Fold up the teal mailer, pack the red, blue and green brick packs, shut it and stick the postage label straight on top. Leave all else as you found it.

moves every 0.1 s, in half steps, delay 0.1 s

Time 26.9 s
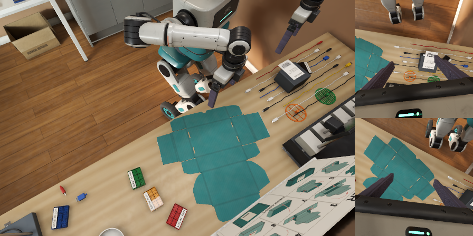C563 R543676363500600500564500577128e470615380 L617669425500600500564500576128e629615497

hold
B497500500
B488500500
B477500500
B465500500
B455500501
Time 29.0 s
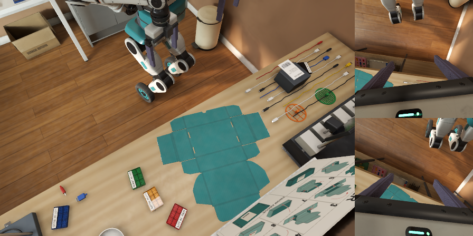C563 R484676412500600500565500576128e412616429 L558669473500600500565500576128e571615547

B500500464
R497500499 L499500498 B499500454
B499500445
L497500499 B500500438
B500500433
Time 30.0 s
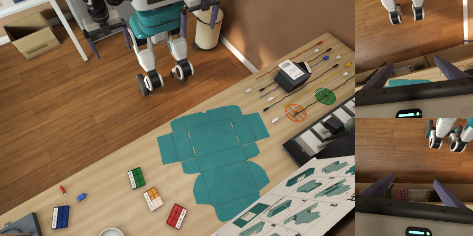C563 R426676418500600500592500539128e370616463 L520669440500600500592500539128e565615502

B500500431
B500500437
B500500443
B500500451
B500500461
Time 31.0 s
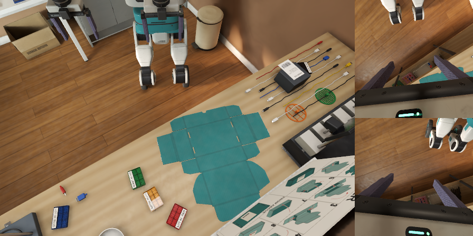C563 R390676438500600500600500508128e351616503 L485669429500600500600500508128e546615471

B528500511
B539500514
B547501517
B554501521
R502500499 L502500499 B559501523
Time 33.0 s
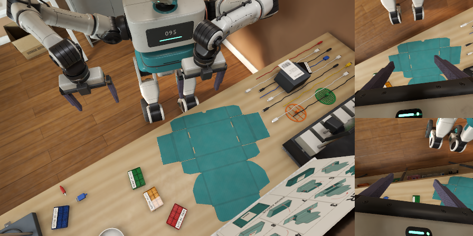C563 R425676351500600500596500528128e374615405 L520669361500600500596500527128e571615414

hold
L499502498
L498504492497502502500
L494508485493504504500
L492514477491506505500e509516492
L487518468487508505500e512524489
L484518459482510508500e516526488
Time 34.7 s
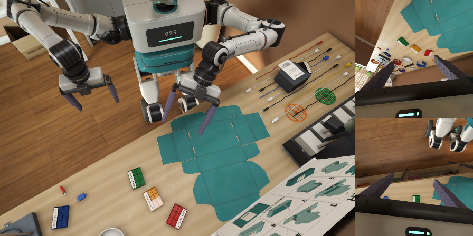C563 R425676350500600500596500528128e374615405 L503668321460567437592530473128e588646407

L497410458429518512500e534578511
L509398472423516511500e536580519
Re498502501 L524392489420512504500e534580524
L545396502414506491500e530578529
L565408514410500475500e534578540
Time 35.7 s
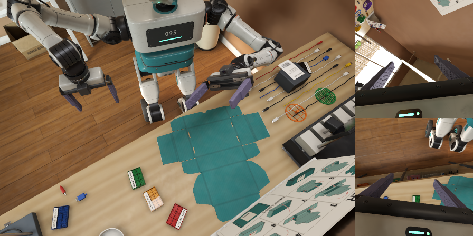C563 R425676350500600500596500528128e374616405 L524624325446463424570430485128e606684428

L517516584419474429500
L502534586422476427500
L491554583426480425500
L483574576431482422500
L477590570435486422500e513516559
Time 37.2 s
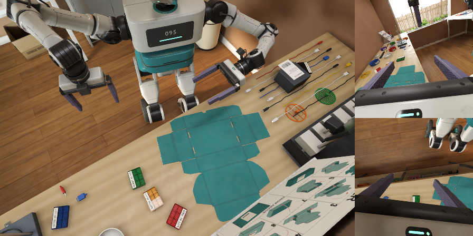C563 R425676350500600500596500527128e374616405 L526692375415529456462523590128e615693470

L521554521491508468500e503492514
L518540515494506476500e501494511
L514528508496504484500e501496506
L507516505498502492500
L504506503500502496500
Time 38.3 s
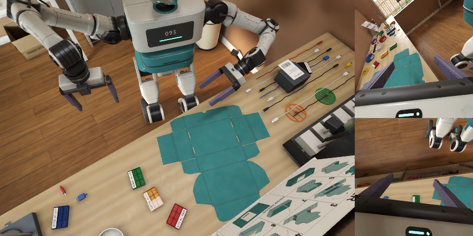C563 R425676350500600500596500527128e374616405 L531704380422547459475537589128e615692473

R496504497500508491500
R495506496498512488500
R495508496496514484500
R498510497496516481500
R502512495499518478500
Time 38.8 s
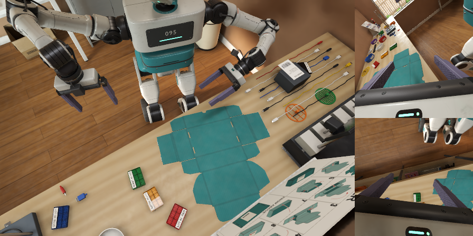C563 R424678350513599497598487516128e366623408 L531704380422547459475537589128e615692473

R506512494499518473500
R509514495500520470500
R517514493500520468500
R525514491501520465500
R535514492504520461500e473588506
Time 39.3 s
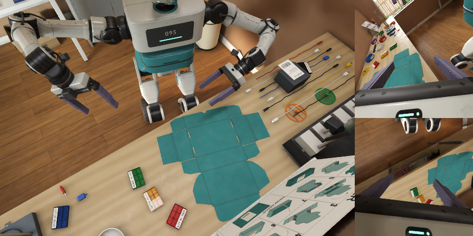C563 R428682348541591492591459497128e357643411 L531704380422547459475537589128e615692473

R546510492504518459500e480594502
R556504494506514458500
R563506494512514459500e501600481 L500500500
R565520493521518463500e513600474
R566538491531520473500e523596464
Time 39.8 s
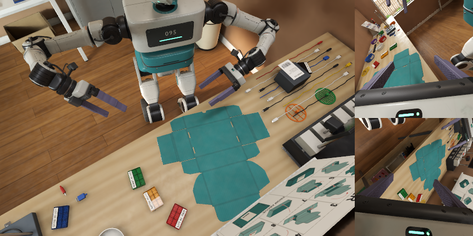C563 R444685346571570491566429477128e355670407 L531704380422547459475537589128e615692473

R568546487538522481500e535586453
R578542484536520487500e548576443
R587536483535516492500e558564435
R599530488534512495500
R609522494531510499500
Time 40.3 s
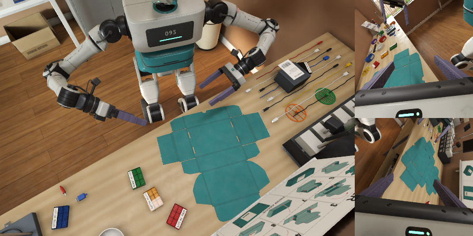C563 R464695343578563500553435445128e366687395 L531704380422547459475537589128e615692473

R610514491530514504500
R606508484530522508500
R600502483528524509500
R594498484524524510500
R588496490519524510500
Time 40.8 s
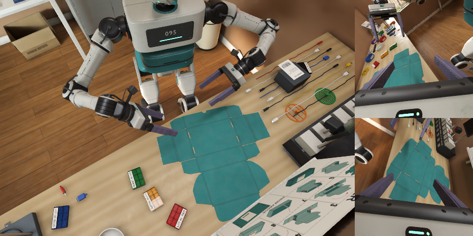C563 R497698339574567506544460420128e394692372 L531704380422547459475537589128e615692473

R581494494515522510500
R573494496510520510500e559474467
R564494499508520509500e552472473
R554492502507518508500e547478481
R545494502503514505500e540480485
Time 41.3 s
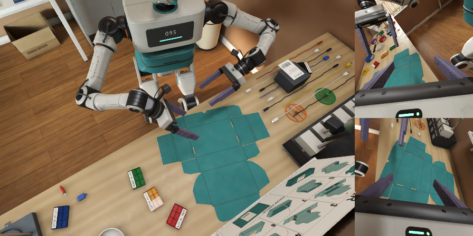C563 R516696339567574500531473409128e411685363 L531704380422547459475537589128e615692473

R535496501500510504500
R526496501502508503500
R514496501501504502500
hold
hold
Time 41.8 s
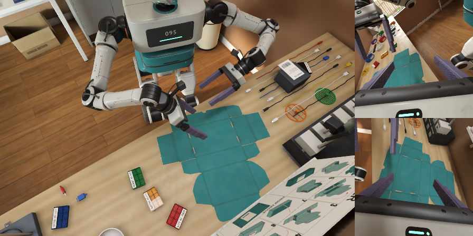C563 R522696339565576497526474407128e417682361 L531704380422547459475537589128e615692473

R500500500
hold
R504506500500500500460 L497508506500500500460
R521524500500502500460 L491528521500500500460
R539544501502502499460 L484552537498500501460
R554562502 L478574551
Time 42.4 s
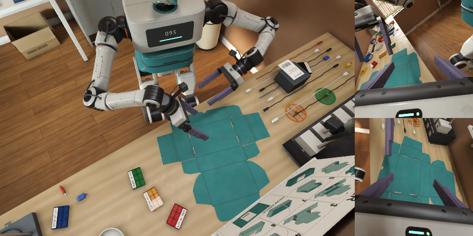C563 R527701339565576497525475407121e420685361 L529710384422546459475538589118e615690478

R564576503500500500460 L476584552501498502460
R568582503500500500460 L489578525502500499463
R564584503500500500460 L499562498
R549586502497500499460 L501534493
R531580503497500499460 L500510500500500500500
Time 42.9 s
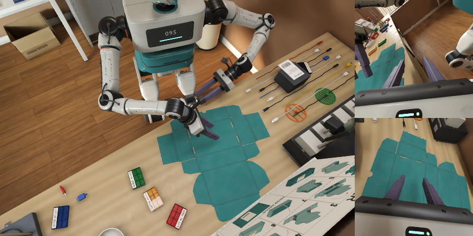C563 R544724340565576497526475407038e432694364 L526728390421546459475538589060e613694484

R513564502499500498462 L501500502
R499542503
R485520511
R473506522
R462506530
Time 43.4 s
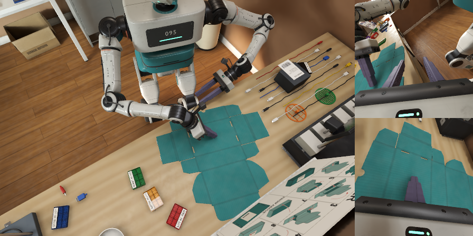C563 R544733342566575497526474407000e431698366 L526728390421546459475538589060e613694485

R454508537
R452508541502500503500
R454508540
R461508533
R471508526
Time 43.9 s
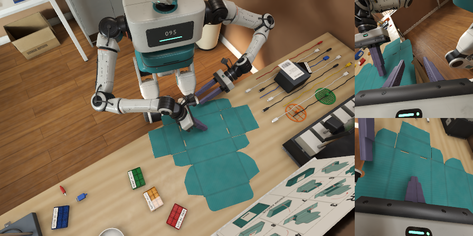C563 R533733352566575496525473407000e418701369 L526728390421546459475538589060e613694485

R483508514
hold
hold
L501508493500498500500
L500514488500496500500
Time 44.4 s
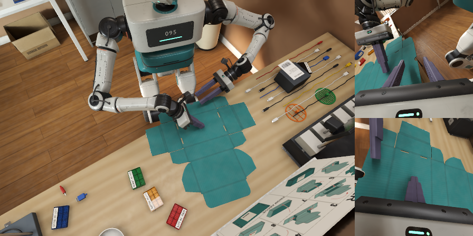C563 R530733354566575496525473407000e415702369 L526728390422546458475538589060e613694485

L501518481500494500500
L502522478500494500500
L505514476
L506500478
L506486485
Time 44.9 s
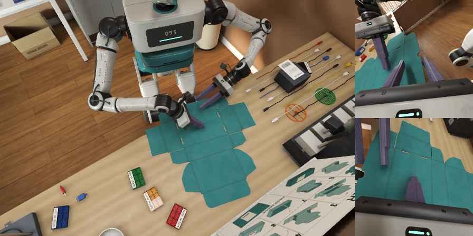C563 R530733354566575497525474407000e415702369 L527732384423546456471538588060e610700482

L502474492500500500490
L503464489501498497500
L505460484502496495469
L505462481505494493500
L507464475509492491475
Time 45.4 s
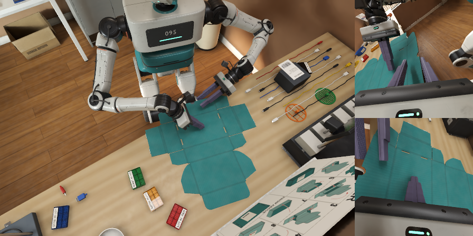C563 R530733353566575496525473407000e415701369 L527725382425549456472536589033e612697479

L507476475513494490500
L506490474519494494493
L507502471526496497500
L508512470532496500487
L510518476535496506500
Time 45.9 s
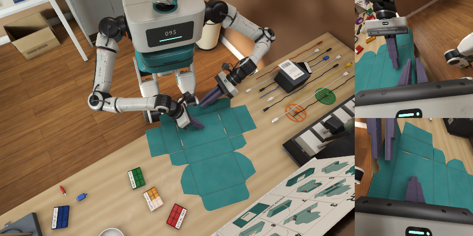C563 R530733353566575496525473407000e415701369 L529721375429562466470517594005e611700461

R497504504 L507528487539498508500
R492480498504500503500 L507534487552500510500
R482452489507504505540 L507532484563500515500
R467428482522518511540 L507530487572500517500
R453422481538530515540 L505528488574502518500
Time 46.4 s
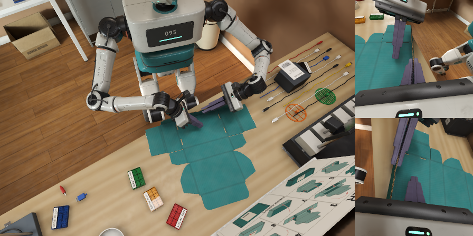C563 R526724351562578498520482404000e415696366 L531724369420559495471468590003e605703442

R449438474550538516540 L506528485572500517500
R451460470554542515539 L503526489561500514500
R454472466556544514500 L499518498525500504500
R455476465557542512500 L498508508489500492500
R455478465558542506500 L495504516462498485500
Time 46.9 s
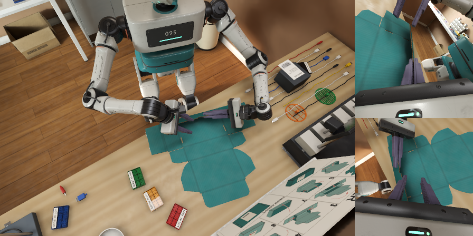C563 R512712343554582518480533408044e415687363 L532726367414550514476438575003e598703431

R456480463559542503500 L494502522445500480500
R455482461560540501500 L493500525436500476500
R457484460561538498500 L494500526432500476500
R459488459561536494500 L496488525436500481500
R459488459561534491500 L498474522448500485500
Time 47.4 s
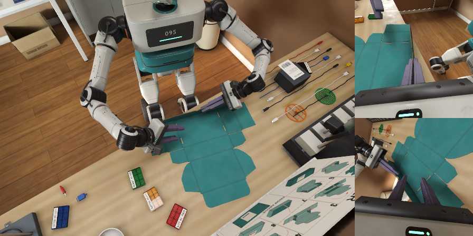C563 R500706332566564540454576455044e413686363 L530723373426563478469496595003e609701453

R458490457561534486500 L500450516465500494500
R457492453561534482500 L503438510483502503500
R457496451559530478500 L507430505500504509500
R458496450556526473500 L510422501512506514500
R464496456545522475500 L512420500518506515500
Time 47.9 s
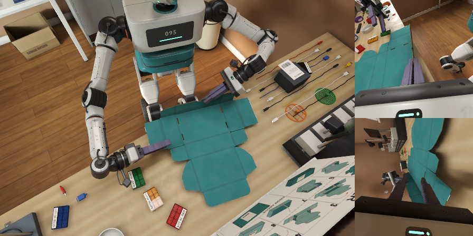C563 R489704320585527545463592514044e414688363 L531708375425559471470509595003e613696458

R472498466535518480500 L514420501519508514500
R485500481519510489500 L514424504517508514500
R494502494 L514430504516508512500
L513440502515508510500
L510450501512508509500
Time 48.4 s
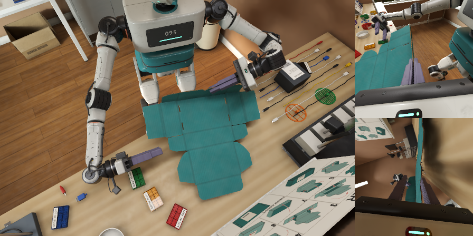C563 R484703314592507539477590537044e419687362 L536685376416553488478488597003e612690444

L505466502508506507500
L504478503506504503500
hold
L500498500501502502500
hold
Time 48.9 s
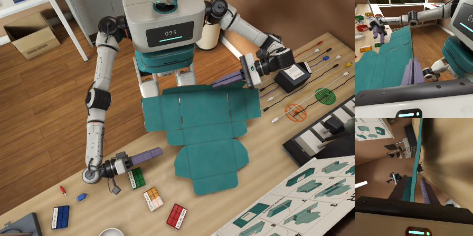C563 R484704314592507539477590537044e419687362 L537680376414551493482482597003e611688440

hold
R521508509502500499500
R545518518501500497500
R564520528501500497500
R578514532501500497500
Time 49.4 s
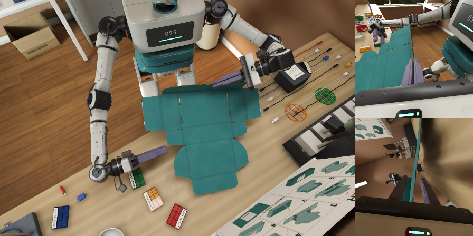C563 R493707318592506539478590538044e418694365 L536680376414550493482482597003e611688440

R584508535
R584506535502500499472
R571504529e522530515
R554504523500500500460
R527502512500500500468
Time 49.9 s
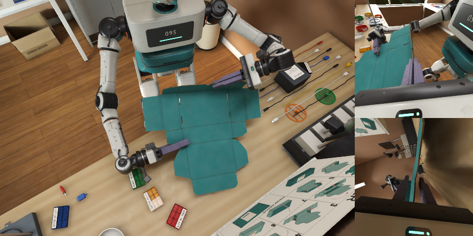C563 R512708326592505540479590538022e421702369 L537680376414550493482482597003e611688440

hold
hold
R502498499497500499500
R503494496482498496500 L498504501
R504490495463496491500 L497508499498500501500
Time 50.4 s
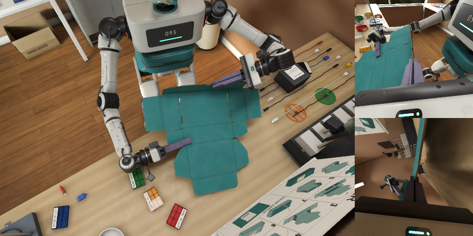C563 R514708327591505540479591536003e423703369 L537680376414551493482482597003e611688440

R507490492447494486500 L496518500497498499500
R509494491435490482500 L492530502494496497500
R508500493426490479500 L489540501490496494500
R505508497426490478500 L489548501488496495500
R503514498426490478500 L488554500485494494500
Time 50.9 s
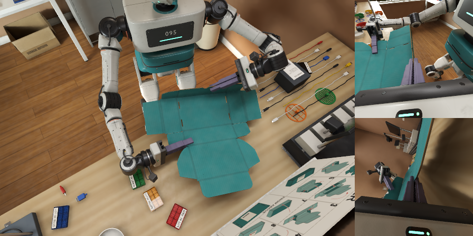C563 R516707325590514542494598480003e426698366 L535688377417554489480488597003e612690444

R504516503426490478500 L488560500484494493500
R499520507427492477500 L488562500484494493500
R498526508428492474500 L486566499484494493500
R497532511428492474500 L487568498483494491500
R496534514428492474500 L489568497483494491500
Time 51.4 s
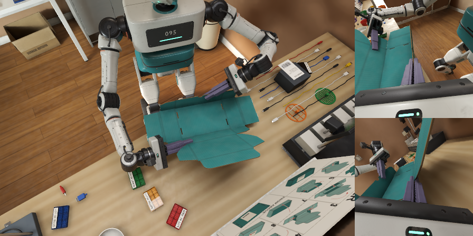C563 R516713327590522537519555419003e422704370 L531708377423559475474506596003e613696457

R493536516428492474500 L489566497484494493500
R493536516433494475500 L489562497486494492525
R493532513450494480500 L491552496489496492500
R497526506467496486500 L494540497491496496533
R499516503484498493500 L497522499495498498500
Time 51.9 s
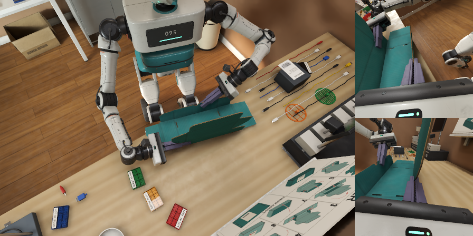C563 R514722330593521530530503405003e417713377 L528724376429561464470520593019e612700464

hold
hold
L503502501
L519502505505498504500
L541504512510494510500
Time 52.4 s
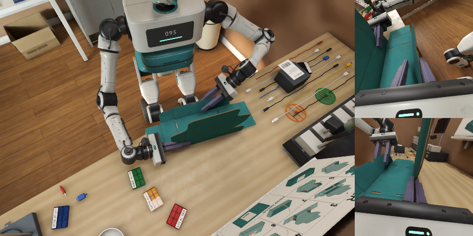C563 R514723330593521530530501405003e417713377 L529725376429561464470520593036e612700465

L560506517514492517500
L569508521515492519500
R500500500497498499500 L574508522513488520500
L574506522511486519500
L562506520503484514500
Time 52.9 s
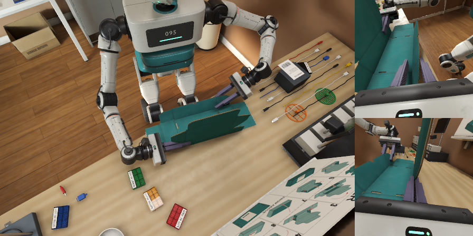C563 R514723330593521530530501405003e417713377 L547727382423553464460503591036e615691478

L548506517497484511500e513428543
L543504515497484511500e516402525
L544504496496482509500
L544504468496480505500
L534502454499484503500
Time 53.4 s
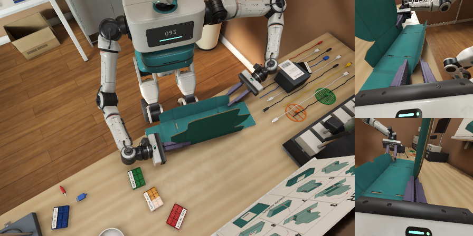C563 R514723330593521529530500405003e417713377 L562728382426544449443500582036e618673487

R499500503 L507498450500498500500
L484498451500510500500
L472500454500514500500
L453500457500522500500
L434496464500532500500
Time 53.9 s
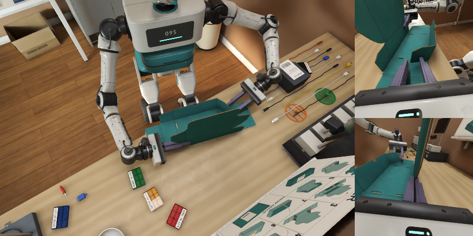C563 R514723330593521530530500405003e417713377 L560728371423543454449500586036e615690479

L420496480500538500500
L418496498499538498500
L429496517499534498500
L448498527500526500500
L473500517
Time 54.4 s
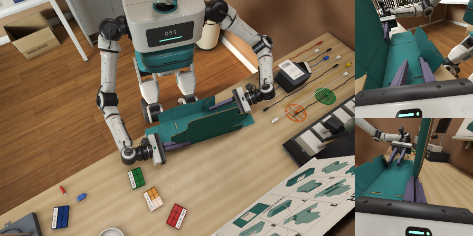C563 R514723330593521531532501405003e418712377 L539727369412544483481500598036e609703456

L492500507500504500500
hold
hold
hold
L520496495500484500464
L543492492501466497500
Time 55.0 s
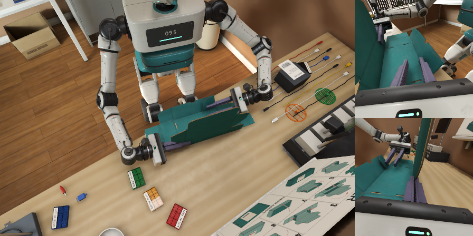C563 R514723330593521531531501405003e418712377 L538727370411544485483500599036e609702457

L566492491503450496500
L583492485503440496500
L599494481503436496500
L611498477503436496500
L617502476503438496500
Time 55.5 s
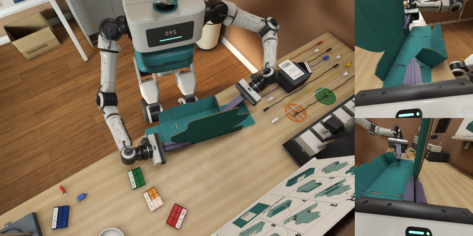C563 R514723330593521530531500405003e418712377 L560725367433548443435499576000e617683481

L614504470503442496500
L586508452503458496500
L550512430503476498500
L510512416503486498500
L475510418503492498500
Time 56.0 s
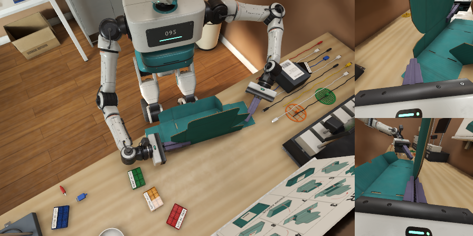C563 R514723330593521530531501405003e418712377 L583727353461551424411499546000e617685477

L463504463
L465502520501502497500
L461502549499512498500
L447500553498522501500
L432500547496528505500
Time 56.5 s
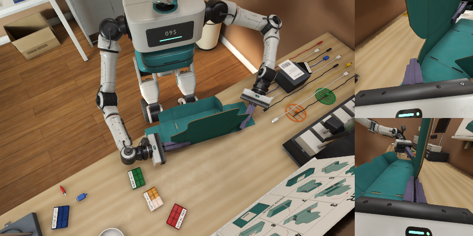C563 R513723330593522530531500405003e417712377 L573728352459552426413500549000e617686476

L424500536494532506500
L421500514494534506500
L422502491494534506500
L434500468494532506500
L449500453496528505500
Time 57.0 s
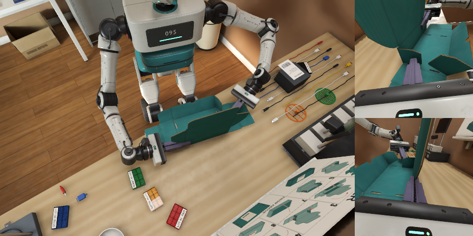C563 R514723330593521531531501405003e418712377 L552728356435546439431500573000e613698468

L465498451499522503500
L484498463501514502500
L513494499500502500500
L541488541503492496540
L561482571512484484540
